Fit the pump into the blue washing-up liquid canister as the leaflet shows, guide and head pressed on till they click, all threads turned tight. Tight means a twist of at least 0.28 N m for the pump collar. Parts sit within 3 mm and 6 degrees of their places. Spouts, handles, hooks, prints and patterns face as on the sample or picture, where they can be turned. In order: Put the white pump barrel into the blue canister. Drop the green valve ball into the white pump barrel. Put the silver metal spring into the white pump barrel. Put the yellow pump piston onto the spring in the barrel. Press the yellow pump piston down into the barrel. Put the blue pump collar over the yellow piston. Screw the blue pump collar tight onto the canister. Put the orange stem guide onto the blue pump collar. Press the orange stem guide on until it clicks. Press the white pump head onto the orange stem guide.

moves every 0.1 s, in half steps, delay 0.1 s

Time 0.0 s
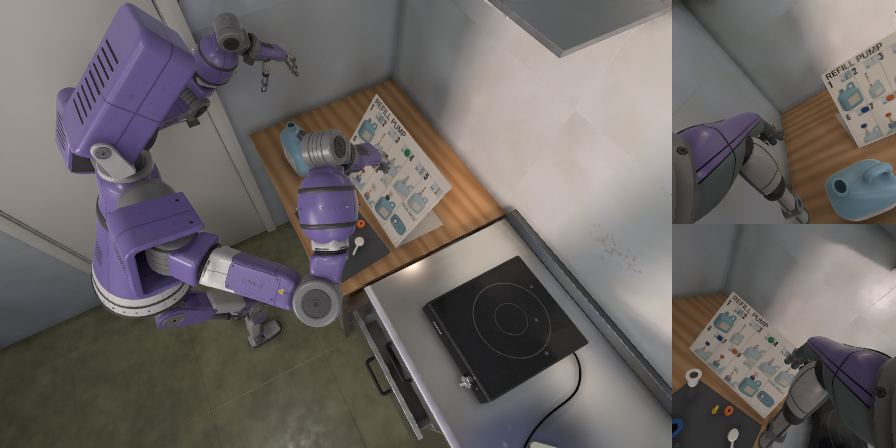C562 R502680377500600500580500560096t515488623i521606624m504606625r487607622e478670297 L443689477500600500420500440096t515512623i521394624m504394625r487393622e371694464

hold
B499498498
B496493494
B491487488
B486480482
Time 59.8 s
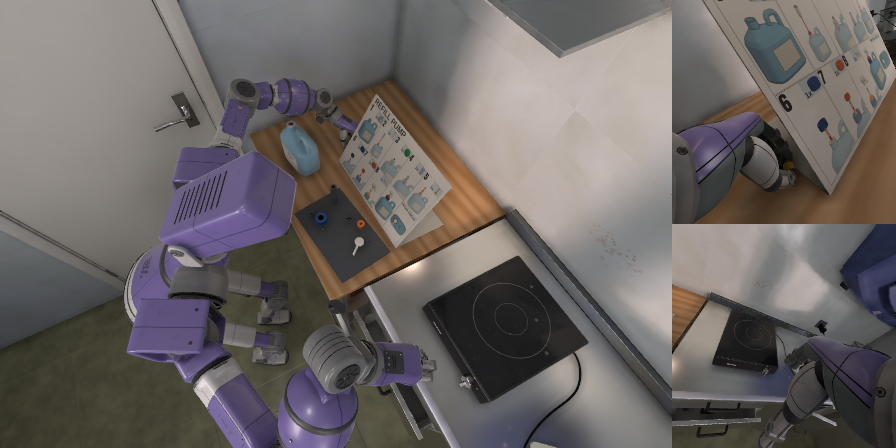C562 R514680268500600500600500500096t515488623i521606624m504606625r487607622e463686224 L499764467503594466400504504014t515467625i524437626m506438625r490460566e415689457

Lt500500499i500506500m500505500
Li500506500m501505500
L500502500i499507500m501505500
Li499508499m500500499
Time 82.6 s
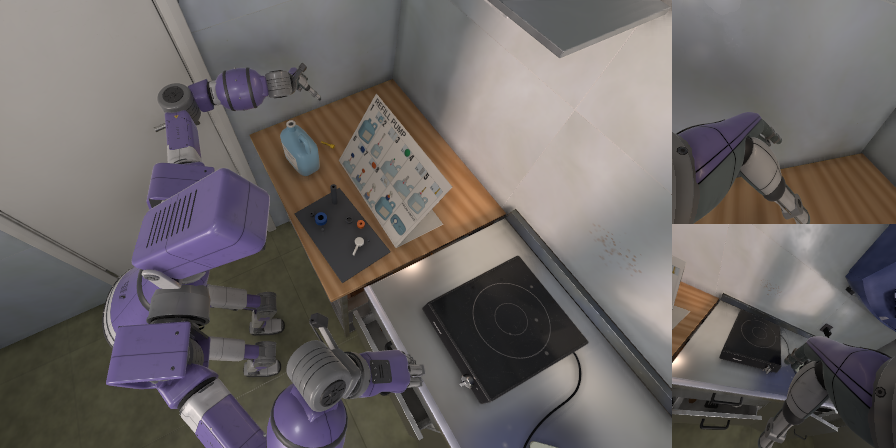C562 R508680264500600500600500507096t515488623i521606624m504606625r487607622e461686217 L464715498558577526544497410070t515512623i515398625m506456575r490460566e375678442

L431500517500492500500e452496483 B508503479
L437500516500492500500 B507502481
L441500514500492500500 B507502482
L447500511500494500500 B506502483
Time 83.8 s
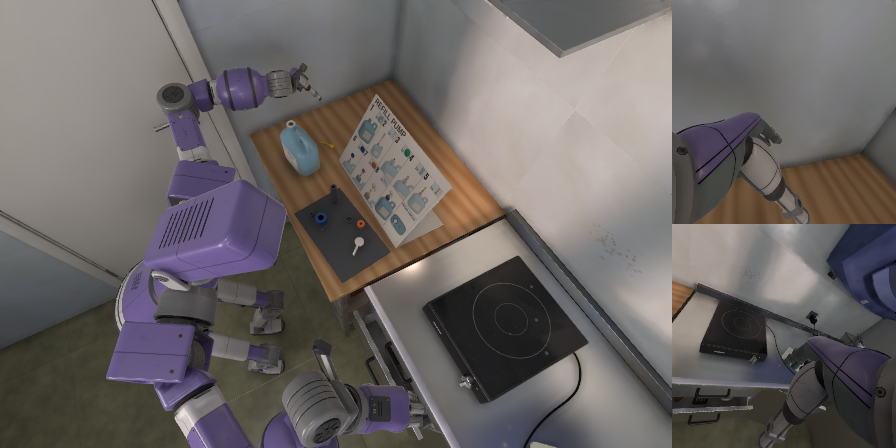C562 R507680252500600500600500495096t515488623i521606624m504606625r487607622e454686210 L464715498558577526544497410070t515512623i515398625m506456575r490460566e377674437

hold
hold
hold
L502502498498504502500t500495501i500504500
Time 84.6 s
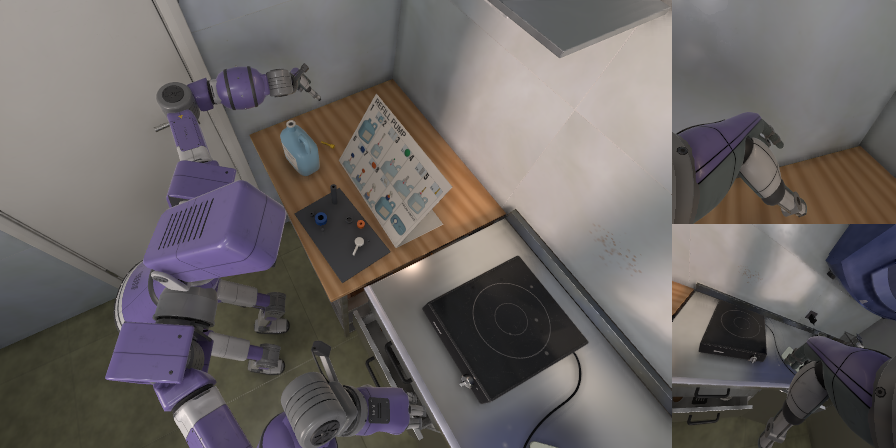C562 R507680251500600500600500495096t515488623i521606624m504606625r487607622e454686209 L465716496556581520538497408054t515501624i515409626m506456575r490460566e377673437

L520510480490528523500t500488486i501511482
L520510478489530525500t501489483i501510484
L522510478488530523500t501491488i501510492
L522512480490532523500t501488494i501511498
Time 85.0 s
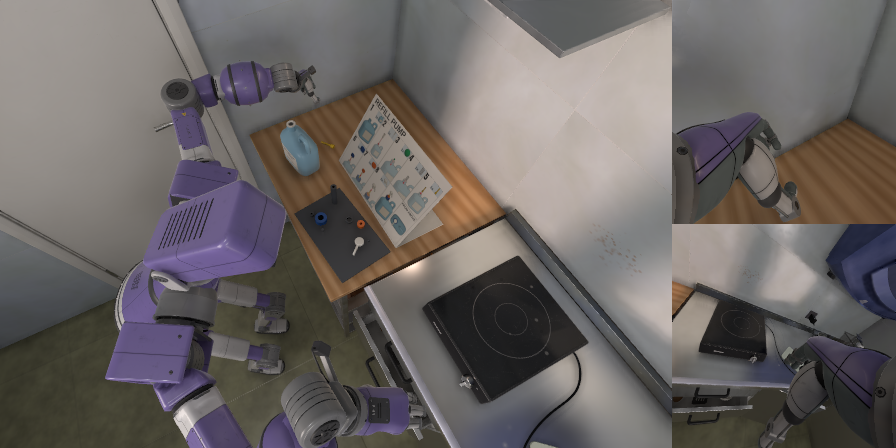C562 R507680251500600500600500495096t515488623i521606624m504606625r487607622e454686209 L469718491544589504520495402031t516486610i516423608m506456575r490460566e381672438

L524512477490532523500t501490498i502512500
L524512477491532525500t501489500i501505500
L522512478491530525500t500495500i500500499
L522512478489532525500t499502499i500503498m500500498r500500499
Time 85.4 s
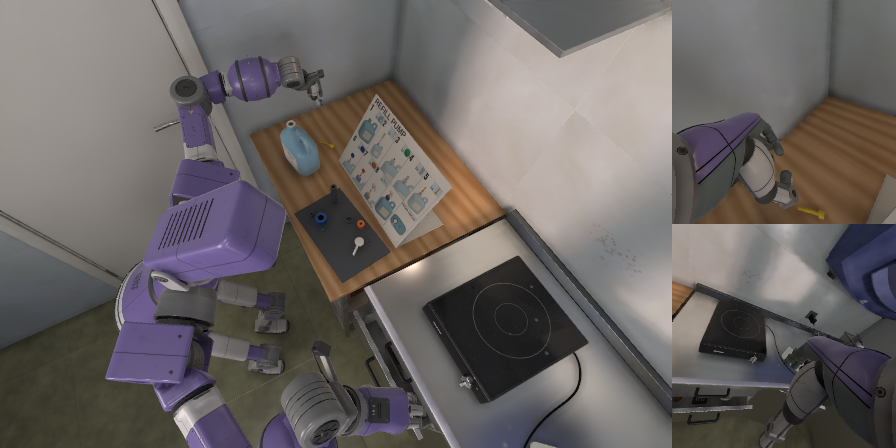C562 R507680251500600500600500495096t515488623i521606624m504606625r487607622e454686209 L473721487530595491501491400014t517474606i518434608m506456575r490460566e387671440

L522514478488530523500t500505499i500502500m500500499r500500501
L520524480490528521500t501499500i500502501r500500501
L516536482492526519500m500500501
L509552485494524517500
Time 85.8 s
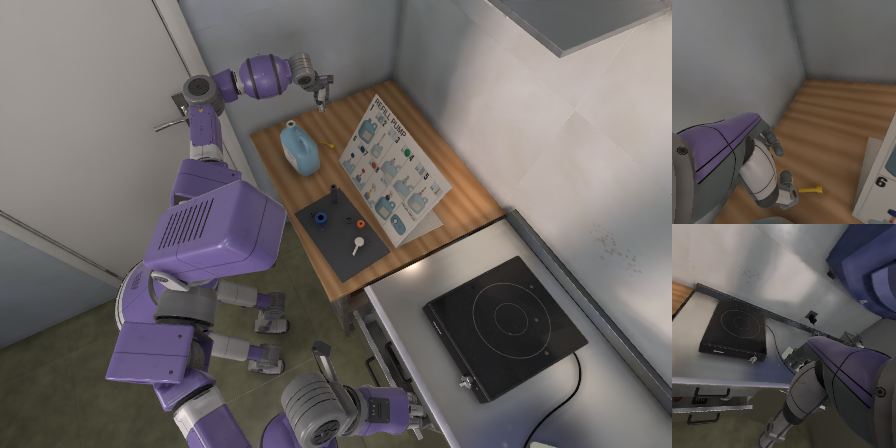C562 R507680251500600500600500495096t515488623i521606624m504606625r487607622e454686209 L477725482509597479480481404013t517474606i518435608m506456574r490460567e395673442

L501568490493520515500t500498499i501503499r500500499
L497582492495516513500t500493497i501508496m500500497r500500497
L496586496497510508500t500499500i500501500m499500500r500500499e517516504
L494588497497508506500t500500501i499497501m500500501r500500501e517518504
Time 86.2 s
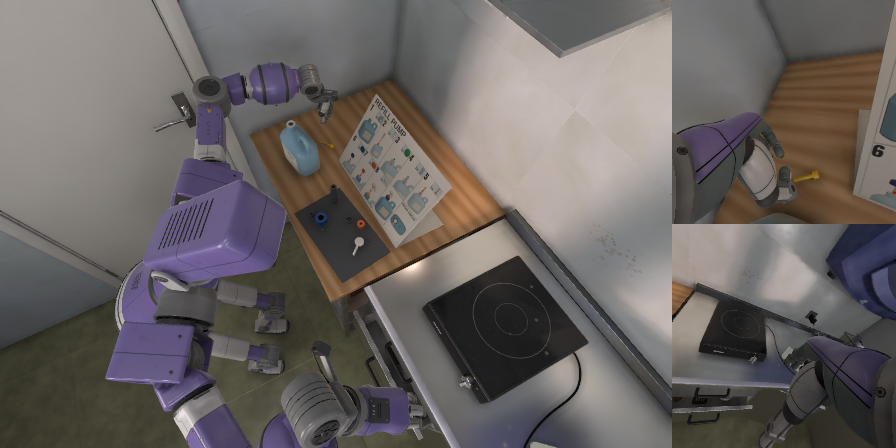C562 R507680251500600500600500495096t515488623i521606624m504606625r487607622e454686209 L476739479496597474470474408005t518468605i518440605m506456573r490460565e400675443

L494578497498504504500i499496502
L494570497
L496558498
L496542498
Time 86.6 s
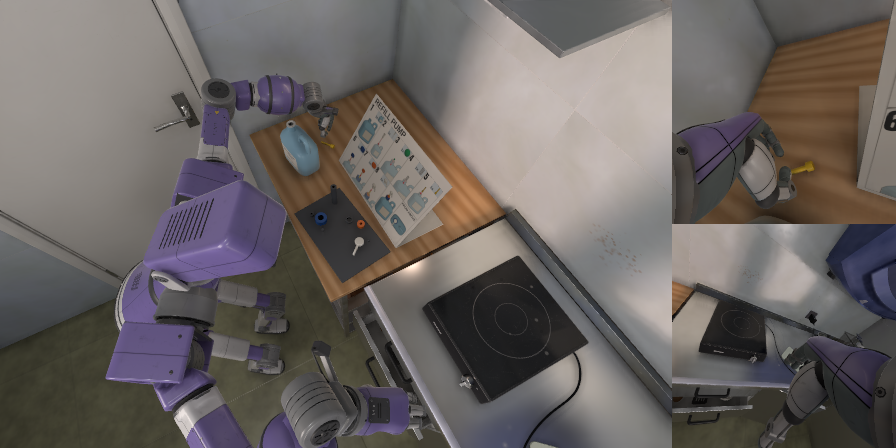C562 R507680251500600500600500495096t515488623i521606624m504606625r487607622e454686209 L475755479492596473468472409009t518470606i518436608m506456574r490460566e403678444

L498526498
L500510500
hold
hold
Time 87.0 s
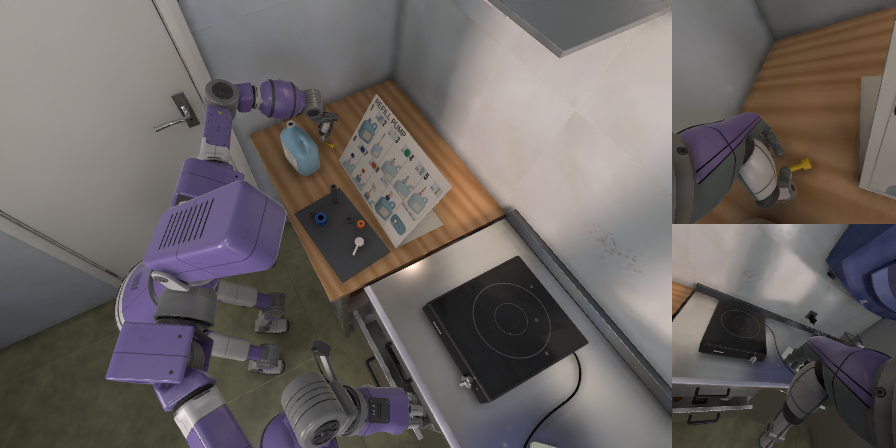C562 R507680251500600500600500495096t515488623i521606624m504606625r487607622e454686209 L475760479493596474468473409009t518470606i518436608m506456574r490460566e404679444

hold
L500504500500504500500t500499500i500501500
L502508500502510500500t500495498i501505498m500500498r500500498
L502518498504518500500t500498499i500502499m500500499r500500499
L504524496506524499500t501494498i501505498m500500498r500500498
L503528494506526499500t500501501i500500501m500500501r500500501
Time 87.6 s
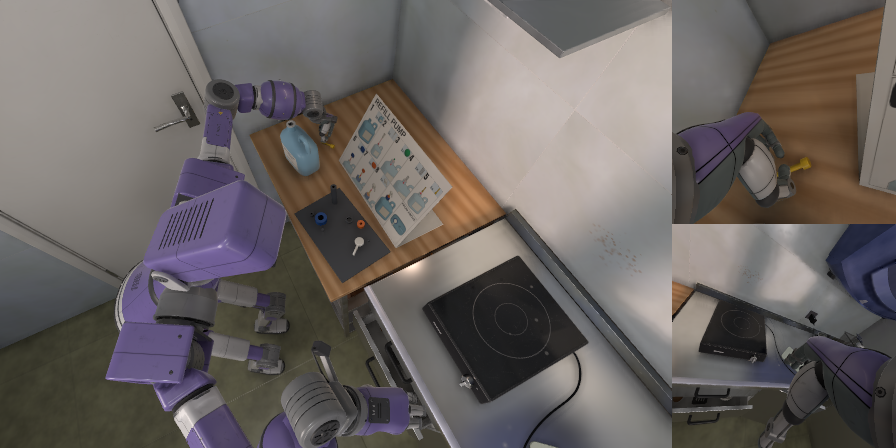C562 R507680251500600500600500495096t515488623i521606624m504606625r487607622e454686209 L475762478491597475462474411004t518467605i518439606m506456573r490460565e404679444

L503530494504522500500t500498499i500503499m500500499r500500499
L502526496502514500500t499503502i499498502m500500502r500500501
L498520496r500500501
L498514498
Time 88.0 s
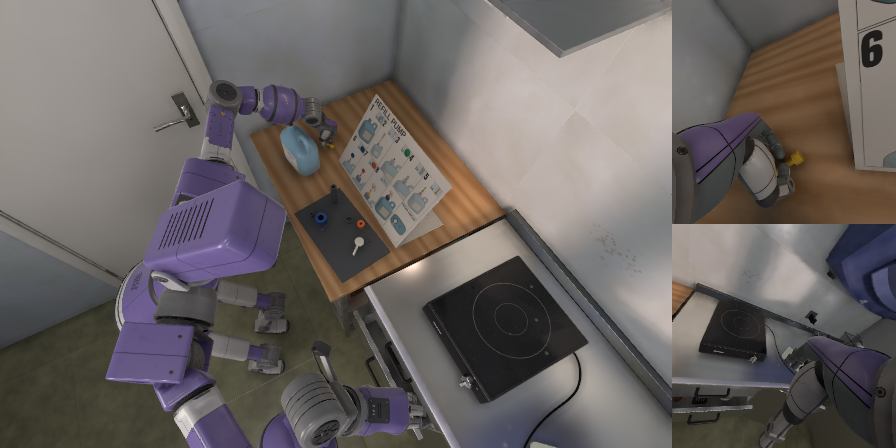C562 R507680251500600500600500495096t515488623i521606624m504606625r487607622e454686209 L475768478488597480449476417002t518466605i518441607m506457573r490460565e406680445

L500508498i500499500
hold
hold
Lt500497500i500502501
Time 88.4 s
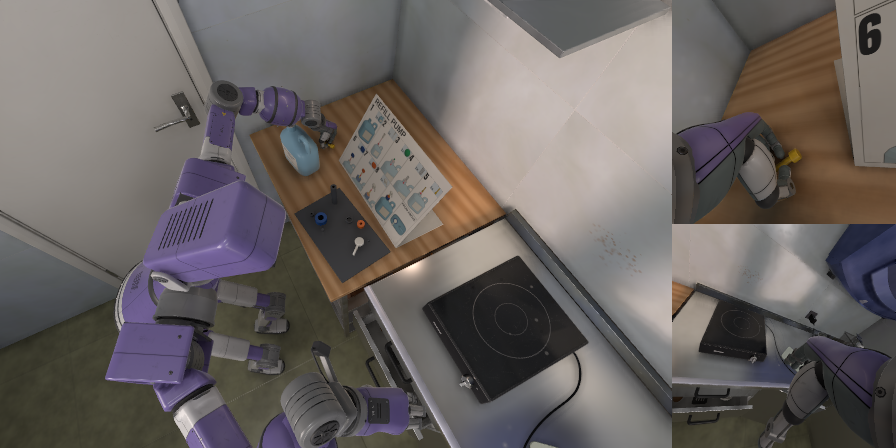C562 R507680251500600500600500495096t515488623i521606624m504606625r487607622e454686209 L475769477488597480449477417005t517468607i518439607m506457574r490460566e406680445

L500502498t500495500i500504501
hold
L500502500i500505500
L498502504500502500500i501505500
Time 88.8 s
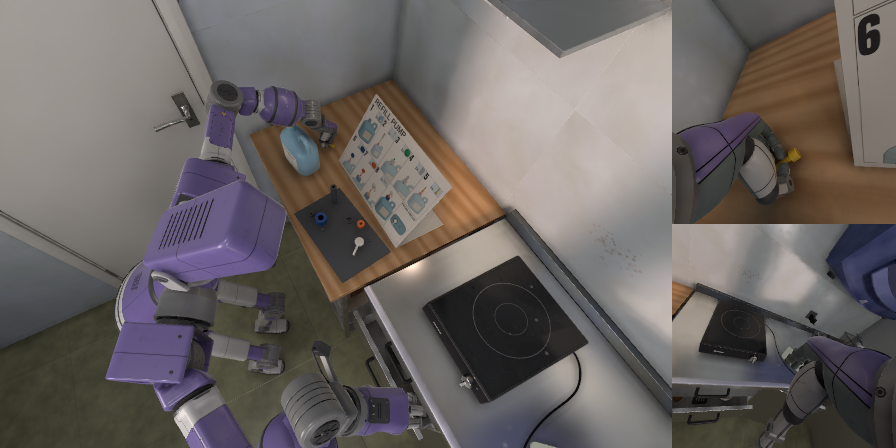C562 R507680251500600500600500495096t515488623i521606624m504606625r487607622e454686209 L475769477488597480449477417000t517463607i518442608m506457574r490460566e406680445

L499500510500504500500t500503500i500503500
L498500518500508500500t500501498i500502498m500500499r500500499
L497500528498510500500t500499498m500500497r500500497
L496500541500514500500t501497499i501503499
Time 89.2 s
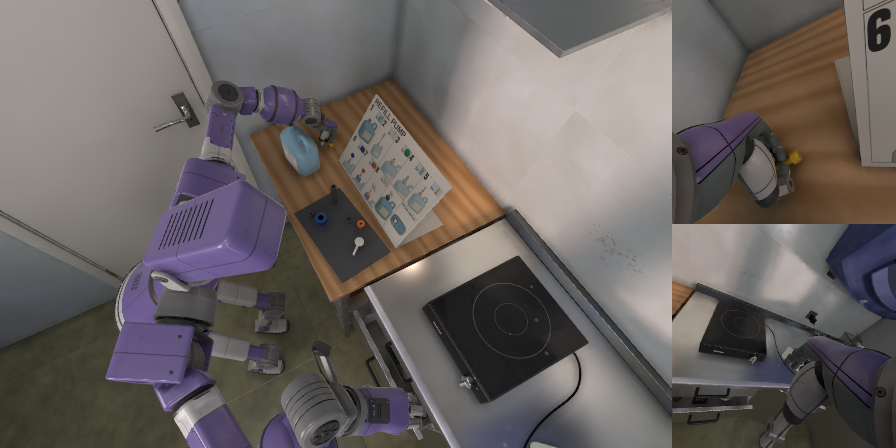C562 R507680251500600500600500495096t515488623i521606624m504606625r487607622e454686209 L475769480487597481445477419000t517465606i519445608m506457574r490460565e406680445

L497500547500516500500m500500497r500500497
L497500547500518500500m500500497r500499498
L497500549500518500500r500499498
L497500549502518500500m500500498
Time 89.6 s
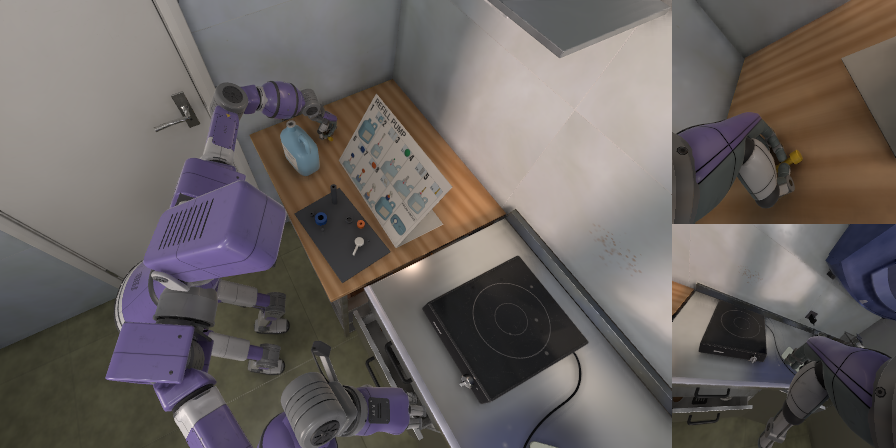C562 R507680251500600500600500495096t515488623i521606624m504606625r487607622e454686209 L474769489485597482436476426000t518465606i519446608m507456570r490459562e409682445

L497500547502518500500i500502498
L495500545504516498500
L496500541506514495500
L496500537509514491500
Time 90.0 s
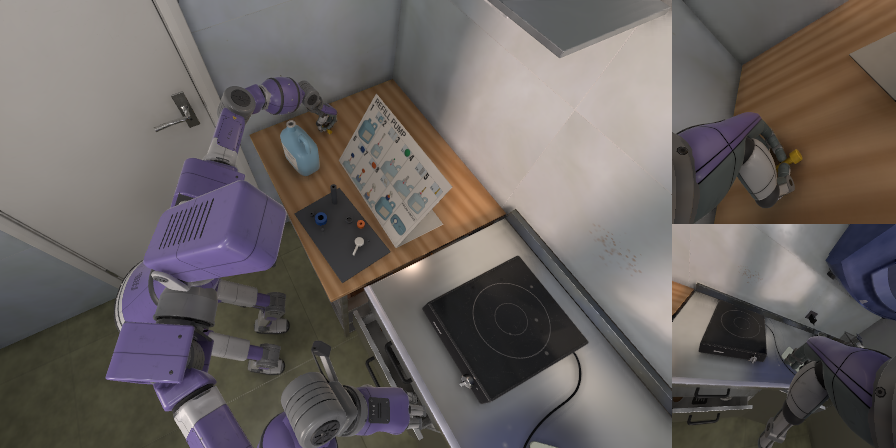C562 R507680251500600500600500495096t515488623i521606624m504606625r487607622e454686209 L474769498484597484429478433000t518465606i519446608m507456568r490459561e413685445

L497502530511512487500
L497502526512510485500
L496502524514508482500
L496504522516508480500
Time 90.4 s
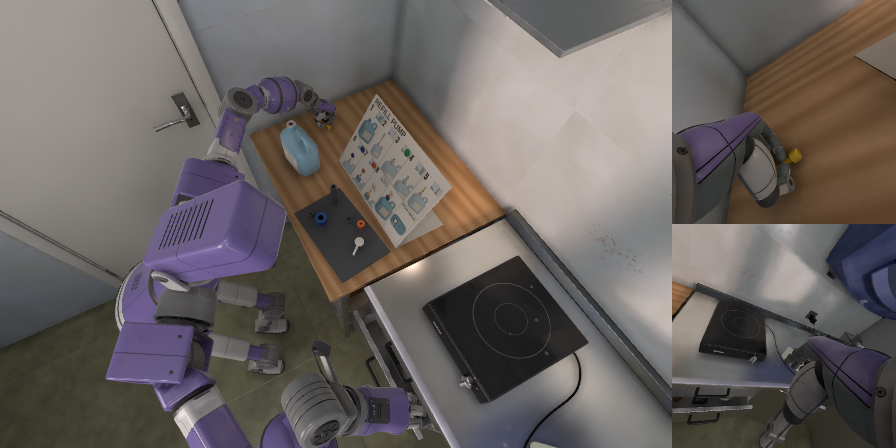C562 R507680251500600500600500495096t515488623i521606624m504606625r487607622e454686209 L473769505493600494421490439000t518465606i519446608m507456568r490459561e414686445

L496504521514506480500
L497506514511504487500
L497506510
L500506502502502498500
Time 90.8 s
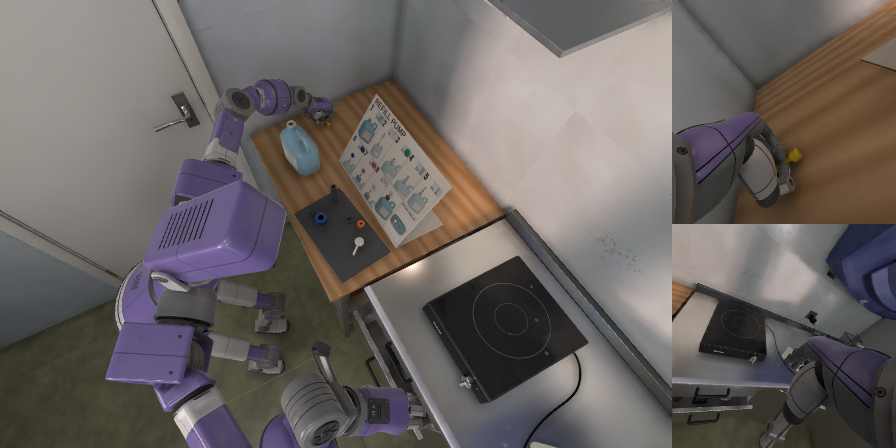C562 R507680251500600500600500495096t515488623i521606624m504606625r487607622e454686209 L473770509504600503419505442000t518464606i519446607m507456568r490459561e411686445

L502506500
hold
hold
L502502498
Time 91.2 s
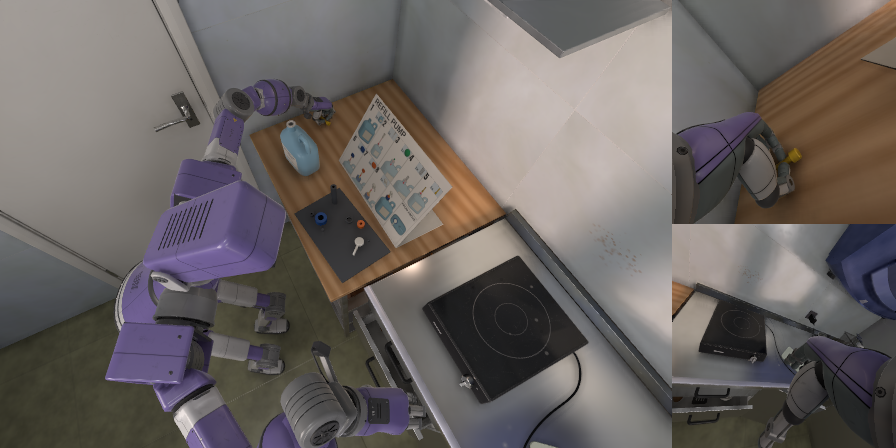C562 R507680251500600500600500495096t515488623i521606624m504606625r487607622e454686209 L473770510505600503419506442000t518464606i519446607m507456568r490459561e411687445

L502498498
L502492498
L502486498t499498499i500502499
L500482498
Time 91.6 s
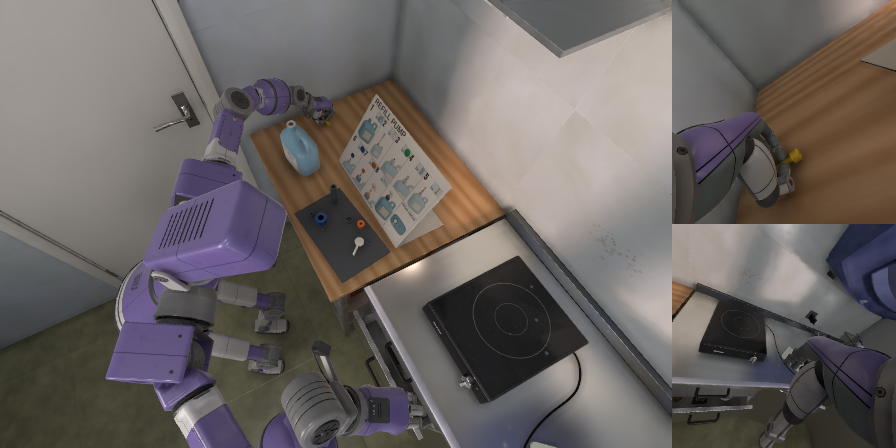C562 R507680251500600500600500495096t515488623i521606624m504606625r487607622e454686209 L473769510505600503419505442000t518465606i519446608m507456568r490459561e411686445

L500480500
L500482500m500500501
L500486500
L500492500
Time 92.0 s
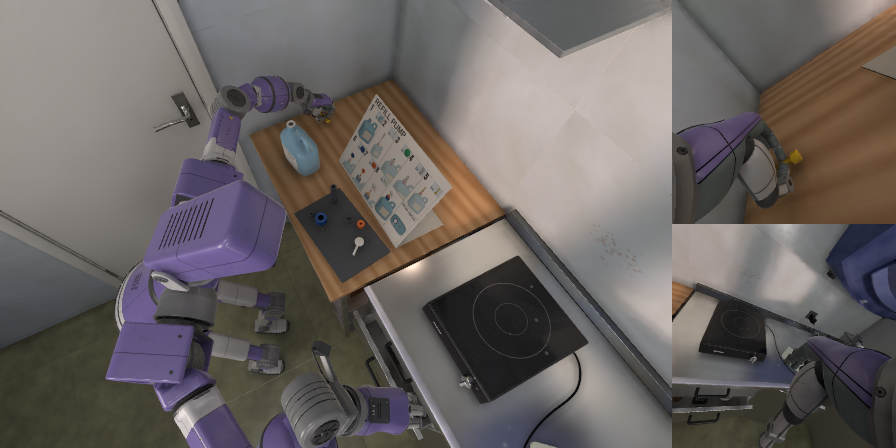C562 R507680251500600500600500495096t515488623i521606624m504606625r487607622e454686209 L473765510504600503419505442000t517464606i519446608m507457569r490459561e409684445

L500496500
hold
hold
L502492496
L503480494
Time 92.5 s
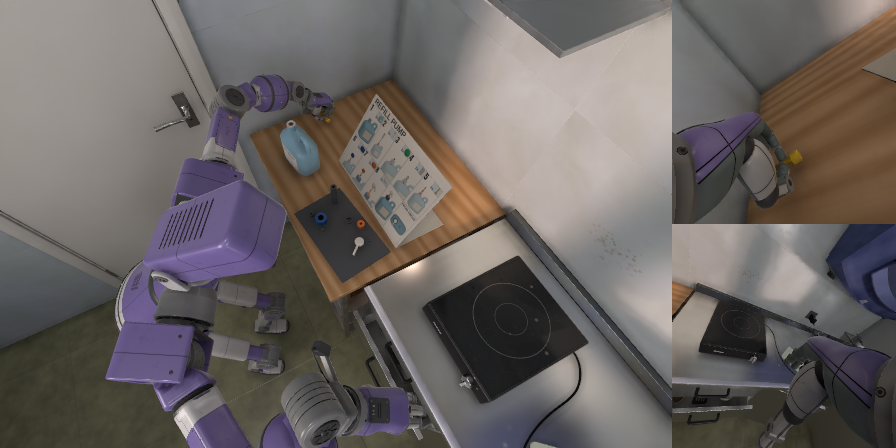C562 R507680251500600500600500495096t515488623i521606624m504606625r487607622e454686209 L473764510504600503419505442000t517464606i519446608m507457569r490459561e408684445

L507460487
L508440483e470472497
L512424477
L513412474
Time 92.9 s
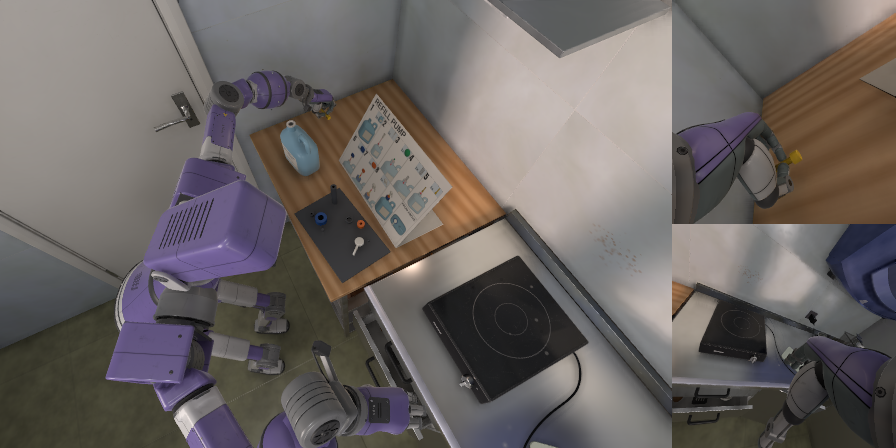C562 R507680251500600500600500495096t515488623i521606624m504606625r487607622e454686209 L474757507504600503419505442000t517464606i519445608m507457569r490459561e405680444

L513408473
L513408473
L513418474
L512430479
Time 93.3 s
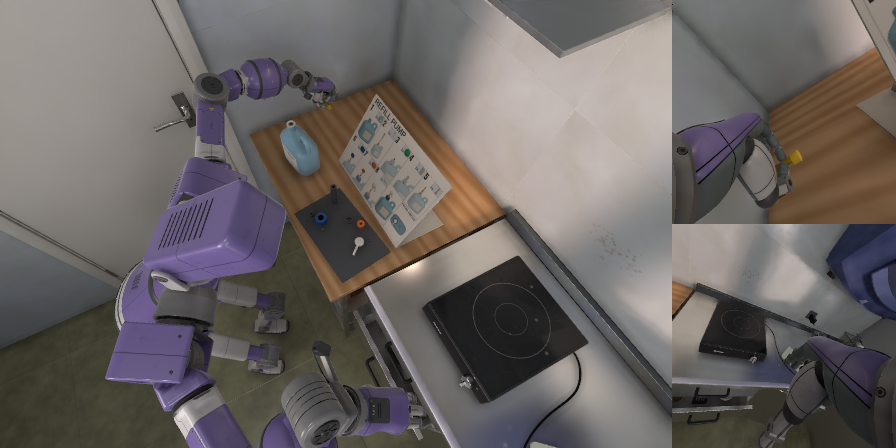C562 R507680251500600500600500495096t515488623i521606624m504606625r487607622e454685209 L477738502504600503419506442000t517464606i519445608m507457569r490459561e399671443

L509450485
L505470489
L502488496
hold
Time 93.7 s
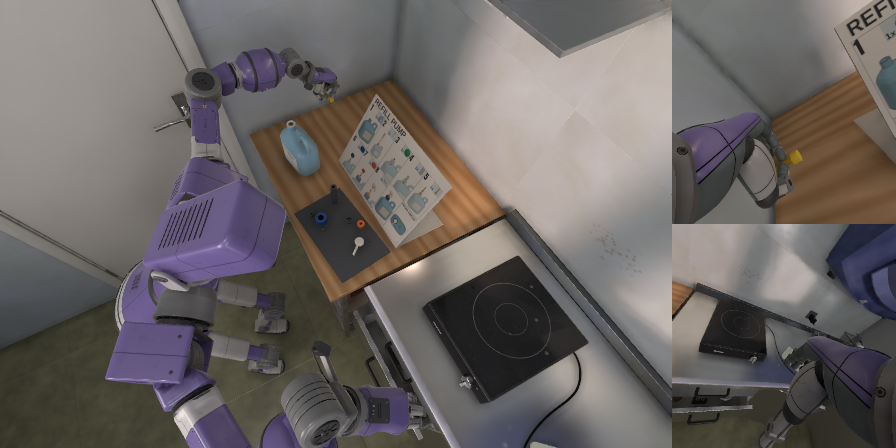C562 R507680251500600500600500495096t515488623i521606624m504606625r487607622e454685209 L479727498504600503419505442000t517464606i519445608m507457569r490459561e397667442

hold
L498500504504502500500
L497500508508504501500
L493500515516508500500
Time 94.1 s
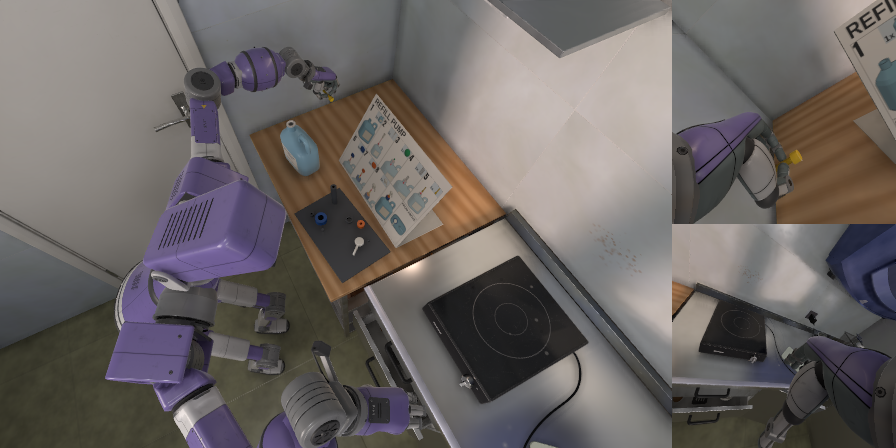C562 R507680251500600500600500495096t515488623i521606624m504606625r487607622e454685209 L478727499504600505418506443000t517464606i519445608m507457569r490459561e396667441

L490500519522512500500
L486500524528514501500
L485498526530516501500t501499500
L486500524532518501500
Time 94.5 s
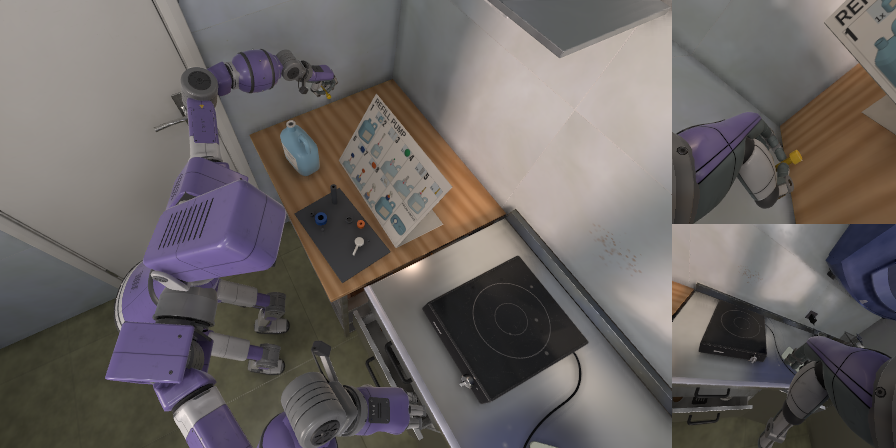C562 R507680251500600500600500495096t515488623i521606624m504606625r487607622e454686209 L476726504505598521414515452000t517464606i519445608m507457569r490459561e394666441

L486498522532520501500
L486496518530520503500
L486494516532520503500
L485494512530520501500
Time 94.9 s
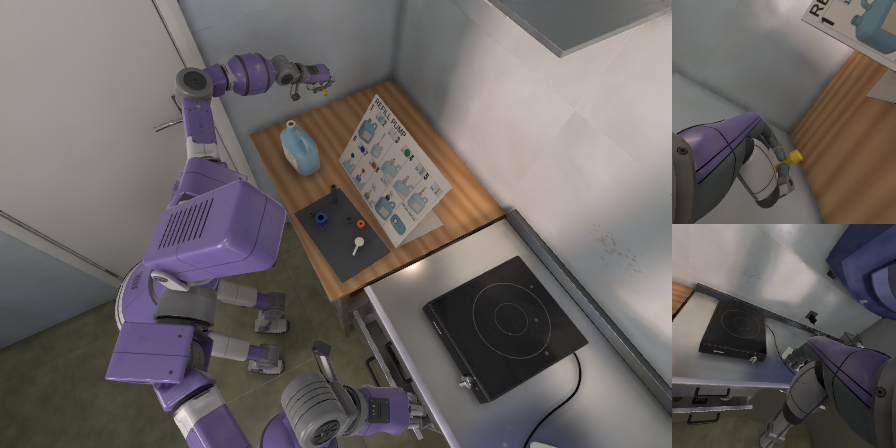C562 R507680251500600500600500495096t515488623i521606624m504606625r487607622e454686209 L474726509508591541408523469000t518465606i519446608m507457569r490459561e391665440

L485496508530522501500
L486496505530522501500
L486496501530522503500
L488494497528522503500e493482491
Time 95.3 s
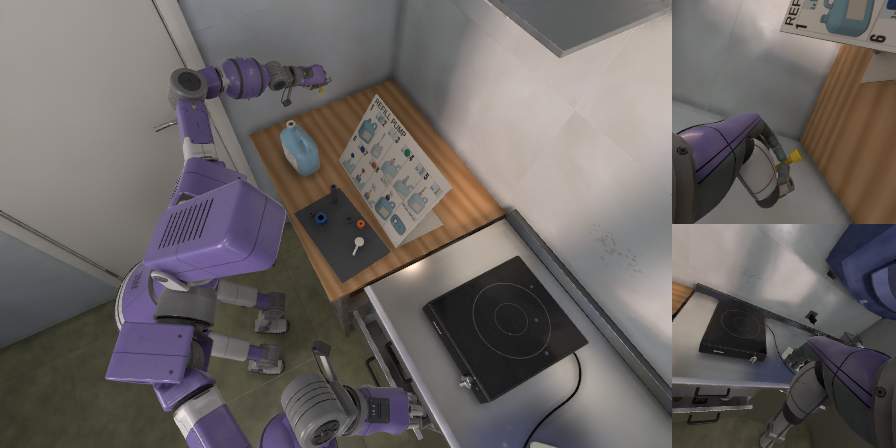C562 R507680251500600500600500495096t515488623i521606624m504606625r487607622e454686209 L471724511515580558404527489000t518465606i519446608m507457569r490459561e387664439

L487494495528522501500e497474490
L487496489528522501500e493480491
L485496489528522501500e485490491
L484496484528524501500
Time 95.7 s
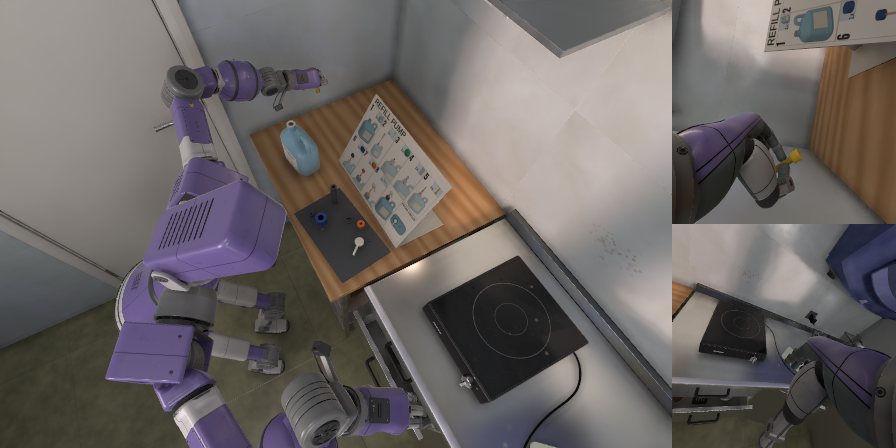C562 R507680251500600500600500495096t515488623i521606624m504606625r487607622e454685209 L469723510523568569404526507000t518465606i519446608m507457569r490459561e385660437

L486496479526526499500
L485496475528526499500
L483496472526524499500
L483496468526526497500
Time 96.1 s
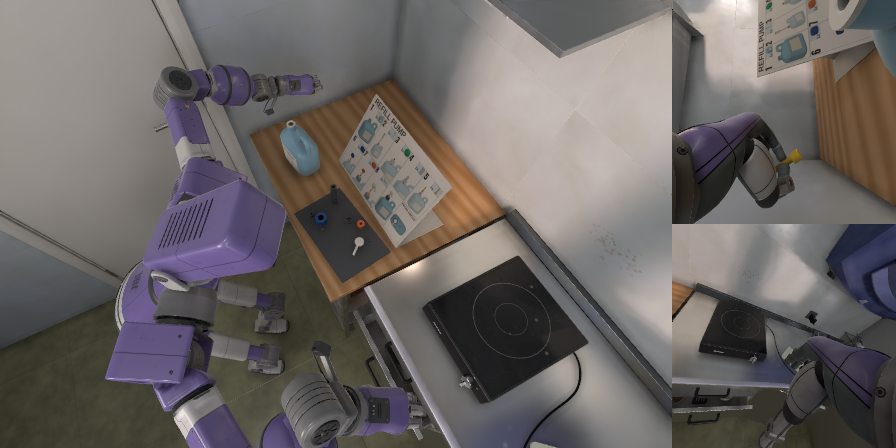C562 R507680251500600500600500495096t515488623i521606624m504606625r487607622e454685209 L466721506538552577407522531000t518465606i519446608m507457569r490459561e381660435

L480494464526526497500
L480496460524526496500
L477498456526526495500
L477500452523526494500
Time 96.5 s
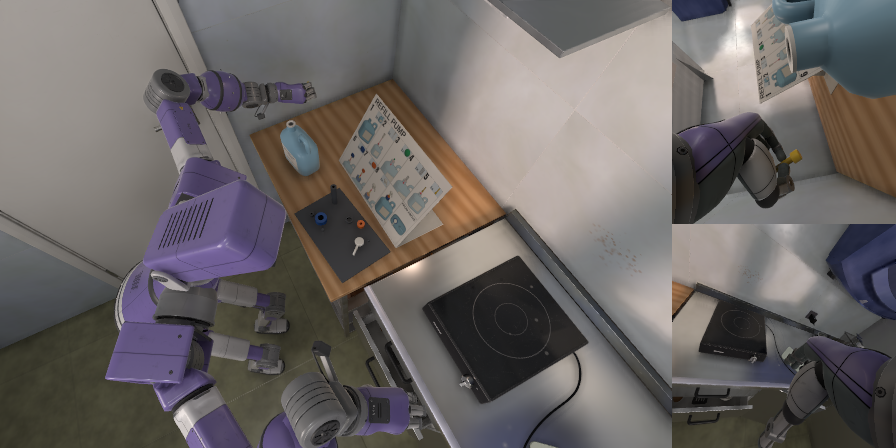C562 R507680251500600500600500495096t515488623i521606624m504606625r487607622e454685209 L462719498553537576416517551000t518465606i519446608m507457569r490459561e376659433

L474498446523528494500
L472498443523528492500
L470498439523528490500
L467498433521528486500
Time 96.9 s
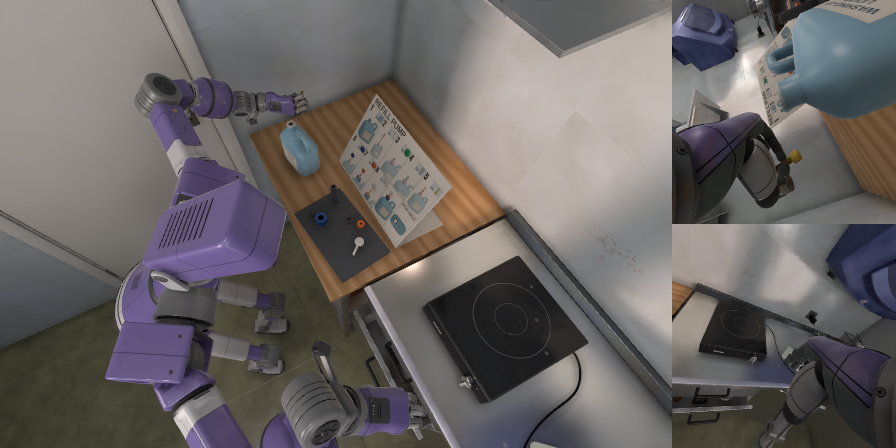C562 R507680251500600500600500495096t515488623i521606624m504606625r487607622e454685209 L457718486569520569428511569000t518465606i519446608m507457569r490459561e371660430

L465496433519526486500
L465496435516524484500
L468496443515522486500
L475496454511516489500
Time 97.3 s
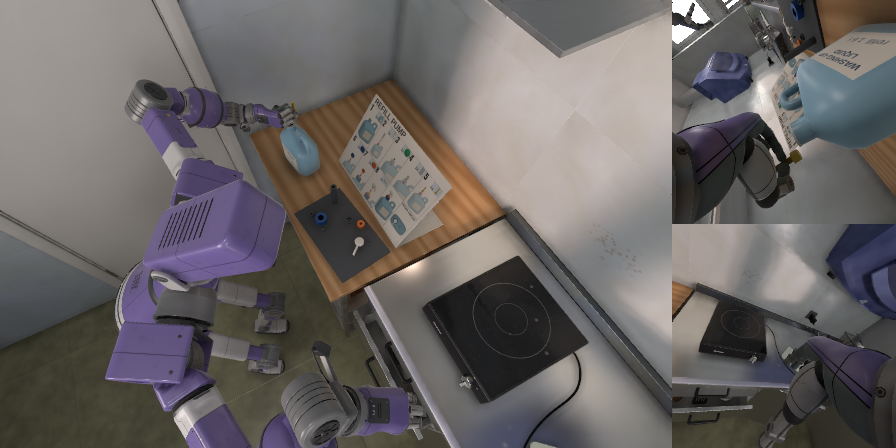C562 R507680251500600500600500495096t515488623i521606624m504606625r487607622e454685209 L451717472582504558442508581000t518465606i519446608m507457569r490459561e365662426

L483496472505510491500
L492496485
hold
hold
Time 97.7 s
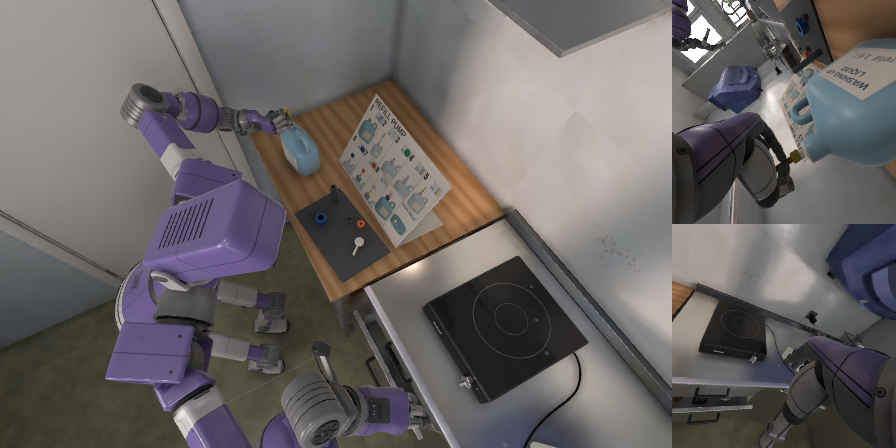C562 R507680251500600500600500495096t515488623i521606624m504606625r487607622e454685209 L448716467585497553448507585000t518465606i519446608m507457569r490459561e362663424

L500500502
L500502502502500500500
L500502502502500502500
L500504500502500504500
L500508502505500508500
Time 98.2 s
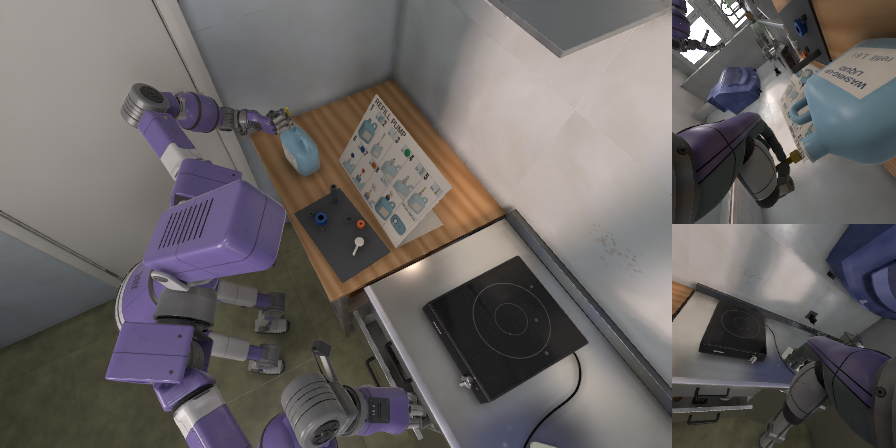C562 R507680251500600500600500495096t515488623i521606624m504606625r487607622e454685209 L448716467585498552448506585000t518465606i519446608m507457569r490459561e362663424

L500510502507500509500
L500508502505500510500
L500506500503500508500
hold
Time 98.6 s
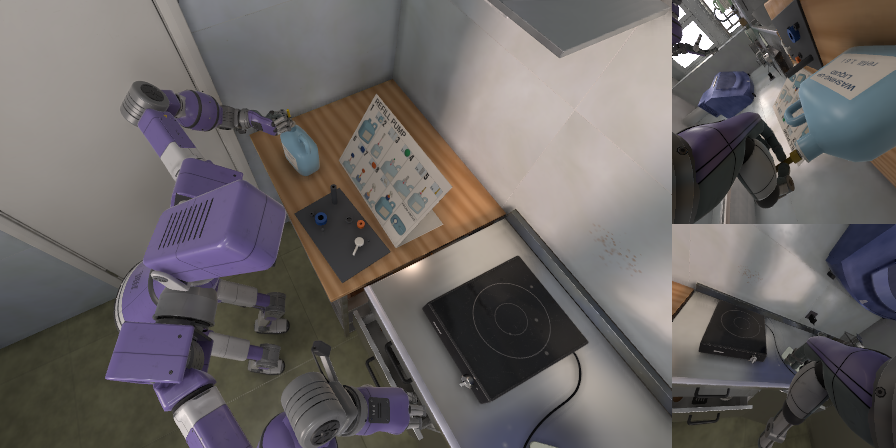C562 R507680251500600500600500495096t515488623i521606624m504606625r487607622e454685209 L448718467585501552448500585000t518465606i519446608m507457569r490459561e363661425

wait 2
L500502500
L500506500
L500510500
L500514500t499498499
